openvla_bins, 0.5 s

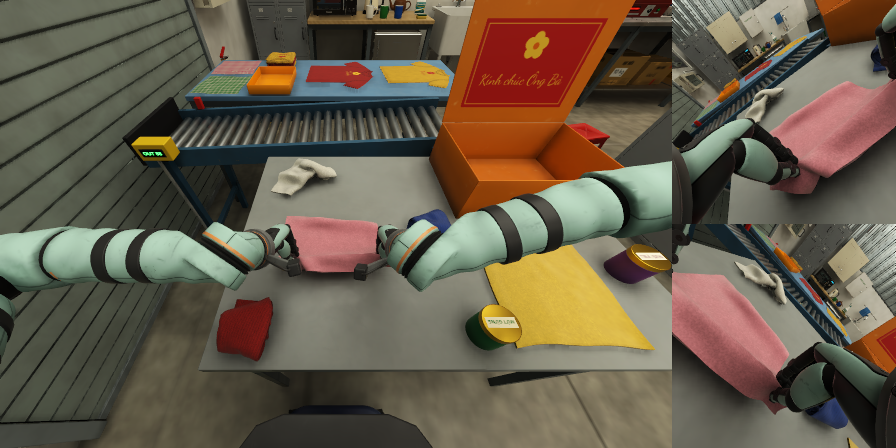R 100 68 489, 0 60 80, 0 -80 60, 0, tips 11 30 104, 18 42 105, 4 44 107. L -92 65 485, 23 58 78, 0 80 -60, 0, tips 13 -31 105, 18 -41 105, 4 -42 106. Base. Head 0 36. Camera 476, 0 -64 -77

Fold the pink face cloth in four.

128 106 113 128 128 128 0 128 128 128 128 128 128 128 128 128 128 105 113 128 128 128 0 128 128 128 128 128 128 128 128 128 128 128 128 128 128
